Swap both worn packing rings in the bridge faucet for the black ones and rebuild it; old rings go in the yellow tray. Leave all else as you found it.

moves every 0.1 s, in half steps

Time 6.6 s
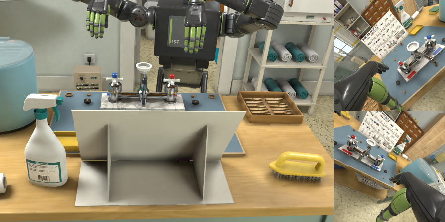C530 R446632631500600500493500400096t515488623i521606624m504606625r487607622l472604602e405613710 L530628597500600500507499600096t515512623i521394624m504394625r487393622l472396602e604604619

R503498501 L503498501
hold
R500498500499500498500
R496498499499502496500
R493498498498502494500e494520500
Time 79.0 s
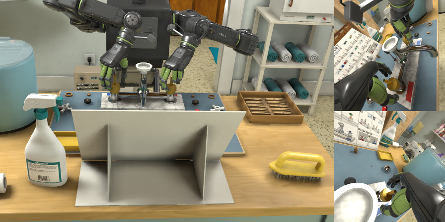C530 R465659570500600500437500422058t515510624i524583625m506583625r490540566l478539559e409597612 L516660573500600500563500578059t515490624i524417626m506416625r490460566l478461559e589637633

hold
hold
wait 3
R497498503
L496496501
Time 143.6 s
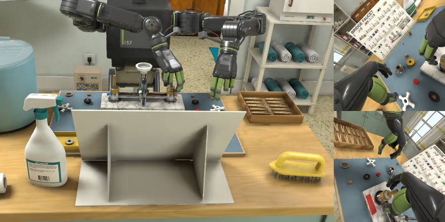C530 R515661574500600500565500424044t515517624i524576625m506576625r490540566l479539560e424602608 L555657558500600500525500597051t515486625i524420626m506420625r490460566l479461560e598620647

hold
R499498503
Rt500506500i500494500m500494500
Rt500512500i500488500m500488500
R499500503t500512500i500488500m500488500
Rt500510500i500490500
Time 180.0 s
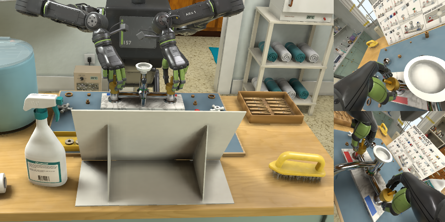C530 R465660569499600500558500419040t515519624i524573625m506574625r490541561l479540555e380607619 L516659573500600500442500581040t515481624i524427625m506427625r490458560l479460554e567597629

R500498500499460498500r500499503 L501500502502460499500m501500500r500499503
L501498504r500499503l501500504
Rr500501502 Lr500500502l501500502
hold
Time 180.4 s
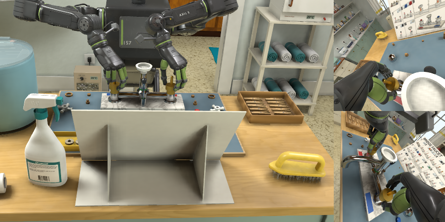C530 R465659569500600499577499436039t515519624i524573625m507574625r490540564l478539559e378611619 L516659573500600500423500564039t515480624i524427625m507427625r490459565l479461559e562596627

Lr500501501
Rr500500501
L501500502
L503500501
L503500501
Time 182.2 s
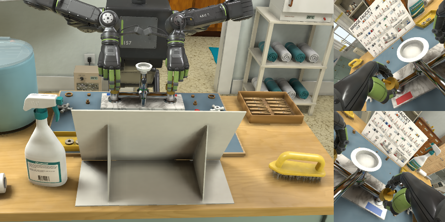C530 R465660569500600500502500400030t513524624i525569625m507569625r490540561l479540555e391597618 L516660573500600501498499600030t517476624i524431625m507430625r490460561l479460555e582604636

R503496501500598500500t507533488i497482495m499485494r500501497l500500498e597466481 L501496502498598501500t500466487r500500497l500500498
R503496501500592500500t507532489i497484495m499486495l500500498 L501496502499592503500
R503496501500578500500t508530490i497485495m499487495r500501498l500501498 L501496502499578503500
R503498501500544500500t508529490r500501498 L500496500499544503500r500499498l500499498
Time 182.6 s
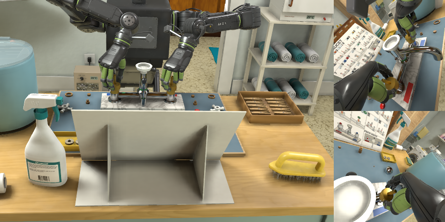C530 R465660569500600499440500420030t512524624i525569625m506569625r490541558l479540553e409592615 L516660573500600500560500580030t516476624i524431625m507430625r490460558l479460553e590613639

R501498502500516500500t508529491l500501499 L500496500
R501496502t508529490r499501499l500501499 Lt501467488i497515496
L500496500500500500500t501468488r499499499l500499499
hold
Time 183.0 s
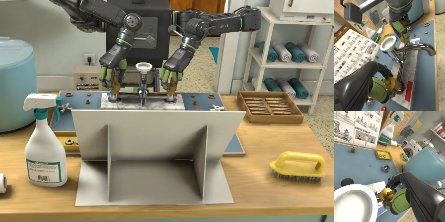C530 R464660569500600499434499424031t514524624i524569625m506569625r490542557l478541551e411592614 L516660573500600500565500576031t516476624i524431625m507430625r490459556l478459551e591615639

Rt507531489i497483495m500486495r500502499
Rt504521494i498489497m500491497r500501499 L500496500500502500500t500479494i499510497m499511496r500499500
R502496499500506500500t501505499i500497499m500498499r500499500 L500496500500506500500t500495499i500502499m500503499r501500500e498496501
R502496499500500500500t500498500i501501500m500502500r500499500 L500496500500500500500t500501500i500498500m500499500
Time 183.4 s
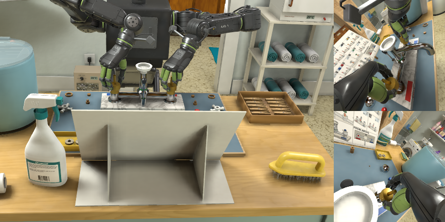C530 R464660569500600499433499426032t514523624i524570625m506569625r490542556l478541551e412592614 L516660573500600500567500574032t516477624i524431625m506430625r490458556l478458551e591614639

R503498501502466499500t500497500i500504500m500504500 L501496502500466500500t500503500i500496500m501496500r500501500
R503498501502432499500t501497500i500504500m500504500e441502512 L501498502500432500500t499503500i500496500m500496500
R499498503500414500500 L499498503500414500500
R497496503500408500500t500498500i500501500r500500501l500500501 L497498503500408500500t500502500m500499500
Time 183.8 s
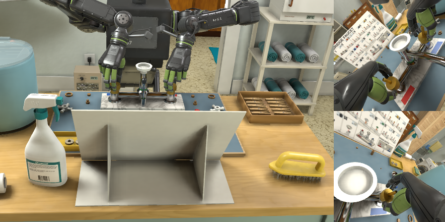C530 R465660569499600500477499403040t514519624i524574625m506574625r490542556l478541551e401593616 L516660573499600500523500597040t516480624i524426625m507425625r490459556l478458551e588608640

R497498503500404500500t501499500r500499504l501498503 L497498503500404500500t500501500i500501500r500502502l500501501e440452472
R499500503500400500500t501500500l501498505 L496500501502400499500i500501500m500501500r500501506l501502505
R499500503500402500500t501501500r500499507l500499503 L498498501502400499500r500500505l500502504
R499498503501406497500l500500502e443548511 L498498501502406499500t499499500r500500504e415468462
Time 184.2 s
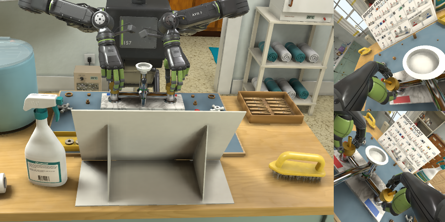C530 R465660569499600500539500408040t515519624i524574625m506574625r490541561l479539555e384603619 L516660573499600500461500592040t516481624i524427625m507426625r490460561l479460554e574599633

R499498503501412497500m501500500r500500504l500500502 L501500502502412499500i500499500r500499504l500500505
R501498502499434498500r500500502 L501500504501432497500l501500504
R500498500499468498500r500500502e489532493 L501500504499466498500r500499503
Rl500500502 L501498504500492500500r500500502
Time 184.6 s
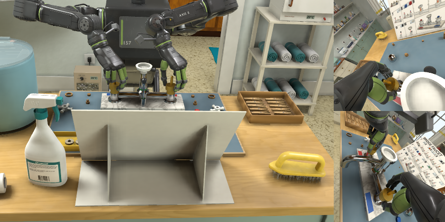C530 R465660569500600499577500436039t515520624i524574625m507574625r490540565l478539557e378611619 L516660573500600499423500564039t515480624i524426625m507426625r490459565l479461559e562596627

Ll500500501
R503498503500500500500
Rl501500501
hold
R501498502500496500500t500504500i499495500m500496500 L501500502500496500500t500495500i500509500m499505500
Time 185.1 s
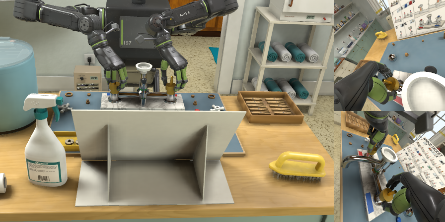C530 R465660569500600500577499436039t515519624i524574625m507574625r490540566l479539559e378611619 L516660573500600500423500564039t515480624i524426625m507426625r490460566l479461560e562596627

R501498502500490500500 L501498502500490500500
R501498502500488500500t500504500i500495500m500496500 L501498502500488500500t501500500i499504500m500505500
R501498502500490500500t500499500i500499500m499500500 L501498502500490500500t501501500i499498500
R501498502501512502500t501513498i499494499m499495499r500500499l500500499 L501498502500512500500t502486497i498507498m500506498r500500499l500500499
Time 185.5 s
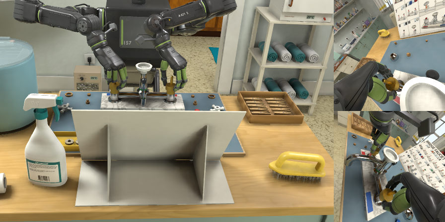C530 R465660569500600500581499442035t516521624i524570626m506571625r490540566l479539559e378613619 L516660573500600500419500558035t514480625i524430625m506430626r490460566l479461560e560596627

R501498502501548502500t501526493i498488497m499489496r500500497l500500497 L499498503500548500500t503472492i498514496m499512495r500500497l500500497e537500517
R501498504500574500500t503536488i498483495m500484494 L501498504500574500500t503471491i499515496m499513495l501500497
R501498502499588498500t503534488r500500497 L501498504500588500500t502475493i499514497m500512496r500500497
R503498501500594500500t504534487i498481494m500482493r500500497l501501498 L501498502500594500500t502474492m500512495r500500497l501499498e581528538
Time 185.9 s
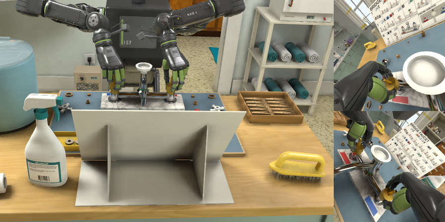C530 R465660570500600500546500411031t515524624i524569625m506570625r490540563l479539556e382605619 L516660573500600500455500589031t515477624i524430625m506431625r490460563l479461557e571598631

R503496501500598500500l501501498 L501498502498598501500t502471491i498517496m500514495l500500498
R503498501500600500500t504534487r500500497l501501498e585452483 L499498503499598503500t502467489i498518495m500515494r500500497l500500498
R502498499500598500500r500500497l500500498 L499498503500596500500t502470490i498517495m500514494r500500497l500500498
R501498502500592500500 L499498503500592500500t503466488i497518494m499516494l500499498
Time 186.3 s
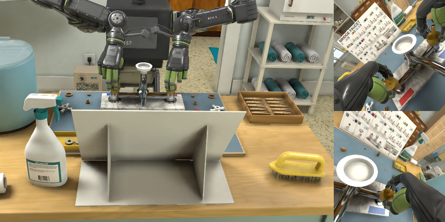C530 R465660569500600500476500403030t513523624i525568625m507570625r490540560l479540554e398595616 L516660573500600500524500597031t514477624i525431626m507431625r491460560l479460554e586607639

R501498502500588500500t506533488i497484495m499483494r500501497l500500498 L499498503500588500500t504467489r499499497l500499498e530542509
R499498503500566500500t506532489i497485495m499484494l500501498 L501496502498564501500t504468489i497517495m499515494l500499498
R499498503500530500500t506531490i497485496 L501496502498530501500
Rt506530490r500501499
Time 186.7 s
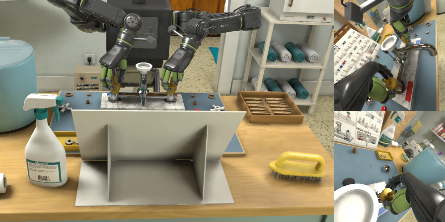C530 R465660569500600499435499424031t514523624i524568625m506570625r490541557l478541552e411593614 L516660573499600500565501576031t515477624i524431626m505431625r490459557l478459552e591613640

Rm499485495l500501499 Lt503470490i498517495m500514495r500499499l500499499
Rt505528491i498486496m499486495 L499496503500500500500t502478494i499513497m500510497
R501498502500504500500t502514497i499493498m500493498 L499496503500504500500t501489498i499506499m500505499
R501498502500510500500t499500500i501500500m501500500r500499500l500499501 L499496503500510500500t500501500i499500500m500500499r500501501l500501501
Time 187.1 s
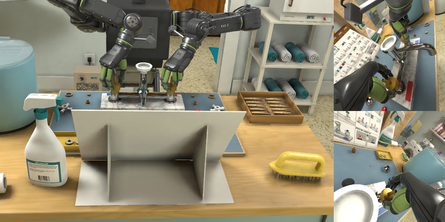C530 R465660569500600499434499425031t515523624i524569626m505570625r490542557l478542551e411593613 L516660573500600500566500575032t515477624i524430626m505431626r490458556l478458551e591614640

R501498502500488500500t499498500i500502500m501502500 L499498503500488500500t500502500i500498500m500498500
R501498502500450500500t500496500i500504500m500504500 L499498503500450500500t500504500i500496500m500496500
R499498503500424500500i499504500m500504500 L499498503502424499500e477452500
R495498504500412500500t500497500i500503500 L497498503502412499500
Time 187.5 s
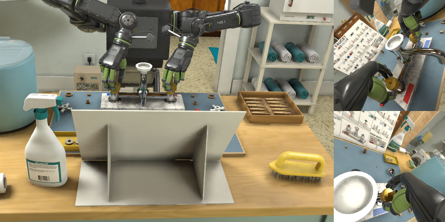C530 R465660569500600500459499409039t514520624i524573626m506574625r490541557l478541552e403595615 L516660573499600501541500591039t515481624i524426626m505427626r490459557l478459552e589609640

R495498504500406500500t500498500r500500501e412524522 L496498501499404498500
R498498501500404500500t501499500m500499500r500500504l500500502 L498500501499402498500
R498498501500400500500t501501500r500499504l501499505 L498498501500400500500r500500503l501500502e422456463
R498498501500404500500r500500506 L500498500500402500500t500499500r500501504l500500503
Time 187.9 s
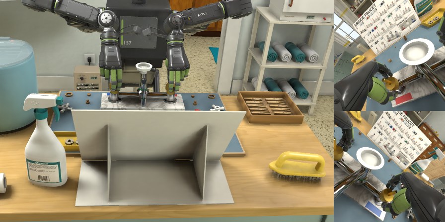C530 R465660569499600500529500404041t515518624i524574626m506574625r491540560l478541554e386602618 L516660573499600500471500596040t515482624i524426626m505427626r490460558l478459552e576599634

R499498503499410498500l500500503 L501498502500408500500m501500500l500501503
R501498502499418498500r499501503l500500502 L501498502502418499500r500500505l501502503e424482469
R500498500499446498500r500500502l500500502 L499498503502446499500l501502503
Rr500500502 Ll501501504
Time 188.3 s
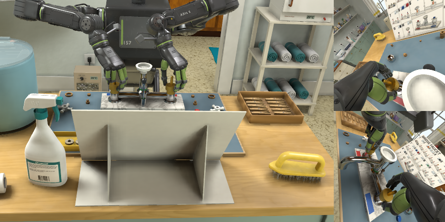C530 R465660569500600499576500435040t515519624i524574626m506574625r490541564l478540558e378611619 L515660573500600500424500565040t515481625i524426626m506427626r490460564l479461557e561595628

R503498503500496500500 L503500503500496500500r500500502l500500502
Rl500499501
Lr500500501l500500501
Rt500505500i500494500m500495500 Lt500495500i500506500m500506500
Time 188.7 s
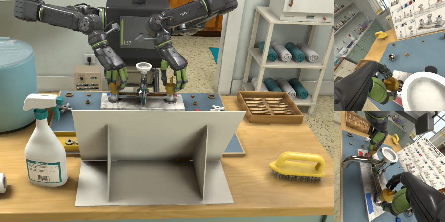C530 R465660569500600499577500436040t515519624i524574626m506574625r490541566l478539559e378611619 L516660573500600500423500564040t515481625i524426626m506427626r490460565l478461559e561595628

R499498503500494500500 L499498503500494500500i500507500
R501498502500488500500t500505500i500494500m500495500l501500500 L501498502500488500500t500495500i500507500m500506500
R501498502500488500500t500504499m500498499 L501498502500488500500t500495499i500504499m500504498
Rt501518496i498490498m500492497r500500498l501500499 Lt502481495i499509497m499510496r500500498l500499498
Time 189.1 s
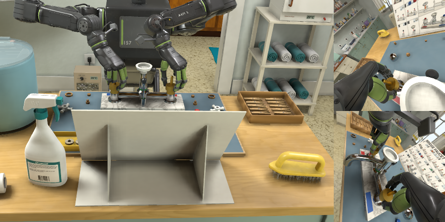C530 R465660569500600499581500441034t515521625i524570626m506570626r490541566l479539559e378612619 L516660573500600500419500559034t514479625i524431626m507430626r490460566l478461560e560595627

R499498503500526500500t503531490i498484495m500487494r500500497l500500497 L499498504500526500500t504468489i498515495m499516493r500500497l501500497
R501498502500562500500t503536487i497481494m499484494l501500497e515458507 L501498504500562500500t505464487i498517495m499518493l501499497
R503496503500582500500t503534488r500500497 L503498503500582500500t504465487i498518494m500519492r500500497l501499497
R503496503500590500500t504535487i497480494m499484494r500500497l501501498 L503496503500590500500r500500497e577522535
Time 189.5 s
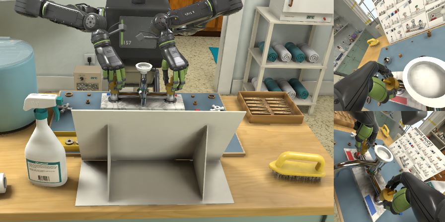C530 R465660570500600500554500416031t513524624i524569626m505569625r490540563l479539556e381606620 L516660573500600500446500584030t517476624i524431625m506431625r490460563l479460556e569596631

R503496501500596500500m500483494l500500498 L501496502500596500500t501466487l500500498
R501496502500598500500t506534488m500484494r500500497l500500498e579450483 L501496502498598501500t501467488i497517495m499518493r500500497l500500498e578540537
R501498502500598500500t506533488i497481494l500500498 L501496502498598501500
R501498502500596500500t506531489i497482495m500485495r499500497l500501498 L501496502498594501500t501469489i497516495m499517493r500499497l500499498
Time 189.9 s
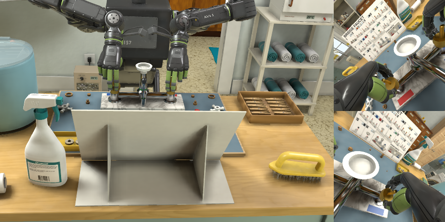C530 R465660569500600500495500400030t513524624i524569626m506569625r491540560l479539554e396596617 L516660573500600500505500600030t517476624i525432625m506430625r490460560l479460554e584604638

R501498502500590500500t506530490i497483495m500486495l500501498 L501496502499588503500t501470490m500516494l500499498
R501498502500582500500t506529491i498484495m500487496r500501498e582486487 L501496502499582503500t500471490i497515495e525540506
R501498502500552500500t506528491m500488496l500501499 L501496502498552501500t500472491i497515496r500499499l500499499
R501498502500520500500l500501499 L500496500498520501500
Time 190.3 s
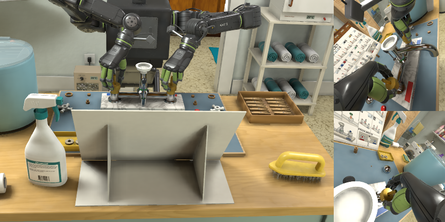C530 R465660569500600499438499422031t513523624i524569626m506569625r490541557l479540552e411592614 L516660573500600500562500578031t517476624i524431625m507430625r490459557l478459552e590612640

R501498502502504499500t506527492i498485496r499501499 L498496501500504500500m499516494r499499499l500499499
Li498515496r499499499
Rt504522494i498488497m500490497 Lt500477494i499512497m499512496
R503498501500504500500t502508499i499495499m500496499r501500500 L501496502500506500500t500491498i500505499m500505499r501500500
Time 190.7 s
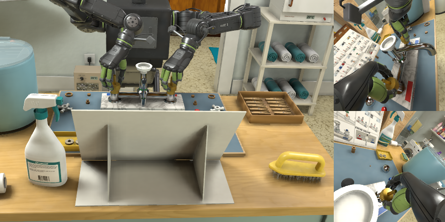C530 R465660569500600500435499424031t514523624i524569626m506569625r490542556l478541551e411593614 L516660573500600500565500576031t516477624i524431626m506430626r490458556l478458551e590613640

R501498502500506500500t500499500i500501500m500501500 Lt500501500i500499500m501499500l500500501
R501498502500478500500t500497500i500503500m500503500 L501498502500478500500t500503500i499497500m501497500
R501498502502440499500t501496500i500505500m500505500 L501498502500440500500t500504500i499495500m501495500
R499498503502418499500 L499498503500418500500
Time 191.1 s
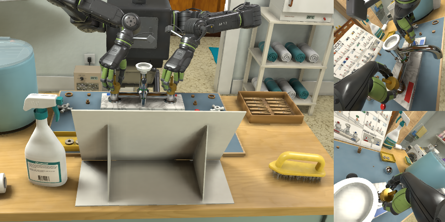C530 R465660569499600500443499418036t513520624i524571626m506572626r491542557l478541551e407593615 L516660573500600500557500582036t517479624i524428626m507428626r491458556l478458552e589610640

R497498503500410500500 L497498503500410500500m500498500e458448487
R499498503499404498500t501500500m501500500r499500503l500499504 L496498501500404500500t499501500r499500503l500500501
R499498503499402498500r499499504l500499503e414538519 L496498501500402500500t499500500m499501500r499501504l501503503
R497500503500402500500t501501500i500499500r499499507l500498506 L498498501500400500500t499499500i500501500l500502503
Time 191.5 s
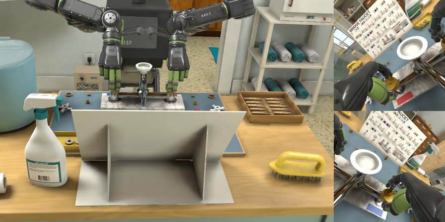C530 R465660569499600500517500401041t514518624i524575626m506574625r490541559l478541554e389599618 L516660573499600500484500599041t516482624i523425626m507425626r490458559l478459553e579600636

R499498503500406500500 L501498502502404499500t499499500r500501506l501502505e416466463
R499500503500410500500t500501500r500500504l500500503 L501500502502410499500
R500498500499424498500t500501500r500500502l501500502 L501498502502424499500r500500504l501501504
R500498500499456498500r500500502 L499500504502456499500r500500502l500500502
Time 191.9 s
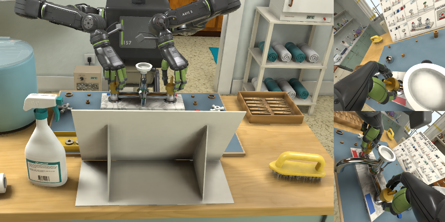C530 R465660570499600499569500427040t515519624i524574626m507574625r490541564l478540558e379609619 L516660573499600500432500573040t515481624i523426626m506426626r490460564l479461557e563595629

hold
Rl500500501 L503498503500498500500r500500501l500500501
hold
L501498502
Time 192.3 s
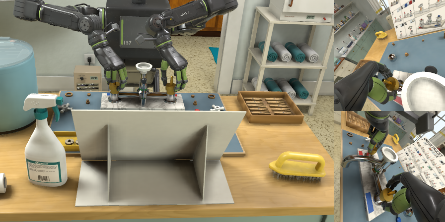C530 R465660569500600499577500436039t515520624i524574626m507574625r490540566l479539559e378611619 L516660573500600500423500564040t515481624i523426626m506426626r490460566l478461559e561595628

Rt500503500i500496500m500497500 Lt500497500i500503500m500504500
R501498502502496499500t500505500i500493500m500495500 L501498502500496500500t500495500i500506500m500506500
R501498502500488500500t500505500i500493500m500495500 L501498502500490500500t500495500i500506500m500506499
R501498502500488500500t500500499i499497500m500498500 L501498502500488500500t499500500m500506499
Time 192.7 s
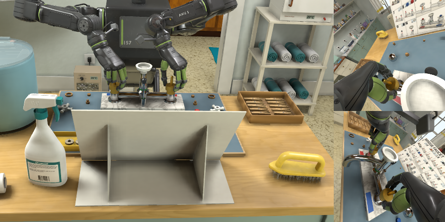C530 R465660569500600500579500439034t515521625i524570626m507571626r490541566l478539559e378612619 L516660573500600500421500561034t515479625i524430626m506430626r490459566l478461560e560595627

R501498502500492500500t501511498i499494498m499496498r500500499l501500499 L501498502500490500500t501489498i499505499m500505498r500500499l501500499
R501498502500518500500t501525493i498487496m499490496r500500497l501500497 L501500502500518500500t503476493i499511496m500511495r500500497l501500497e511496509
R501498502500556500500t503537488i498482494m499484494 L499500504500556500500t505463487i498517494m499516493
R501496504500578500500t503536487i497482494r500500497 L501498504498578501500r500500497
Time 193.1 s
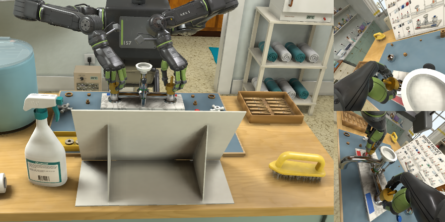C530 R465660569500600500569500428031t515523624i524569626m506570625r490540563l479539557e379609619 L516660573500600500431500572031t515477624i524430625m506431625r490460564l479461557e563595629

R503496501500588500500i497481494m500483494r500500497l501500498 L501498502498590501500i498519494m500517493r500500497l501500497e579520532
R502498499500596500500l501500498 L501496502500596500500
R500496500500600500500r500500497l500500498 L501496502500596500500r500500497
R501496502500598500500t504533488i497482494m499484494r500500497l500500498 L499496503498596501500m499517494r500500497l500500498e570546533
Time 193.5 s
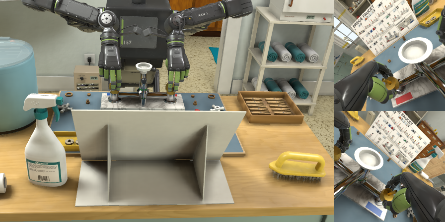C530 R465660569500600500508500400030t514523624i524568626m507570625r490540561l479539555e390599618 L516660573500600501492499600031t516477624i525431625m507431625r490460561l480461555e580601636

R501498502500596500500t504531489i497484495m499485494l500500498 L499496503498596501500
R501498502500590500500t504529490m499486495r500501497l500501498 L499496503498590501500t503468489i497518495m499516494r500499497l500499498
R499498503500586500500t505527491i498485496m500487495l500501498 L499496503498584501500
R499498503500560500500t505527492i498486496 L498496501498560501500t503469489i497517495m500515494l500499499
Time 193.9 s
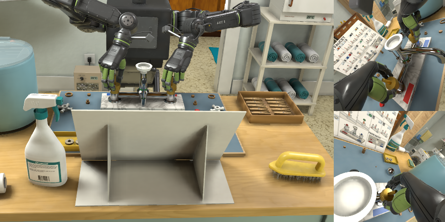C530 R465660569500600499444500417031t513523624i524568626m506570625r490541557l479540552e408594614 L516660573500600500556500583031t516476624i524430625m506431625r490459557l479460552e590611640

R499498503500526500500r500501499l500501499 Lt503470490r499499499l500499499e502508499
L497496503500506500500t502470490m500514495
Lr500499499l500499499
Rm499488496r499501499
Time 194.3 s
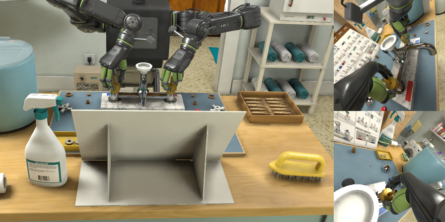C530 R465660569500600499435499424031t514523624i524568626m506570625r490542557l478541551e411594613 L516660573499600500565500576031t516477624i524430625m506432625r490458556l478459551e590612640

Rt504525493i498487496m499489496 Lt501473492i498515496m500513495r500499499
R501496502500504500500t502511498i499494499m500495499r500501500 L499496503500504500500t500488497i499507498m500506498
R499496503500510500500t500499500i500501500m501500500r501499500 L499496503499510498500t500501500i500499500m500499500r499500500
R499498503500486500500t500497500i500503500m501502500 L499496503499486498500t500502500i500497500m500497500
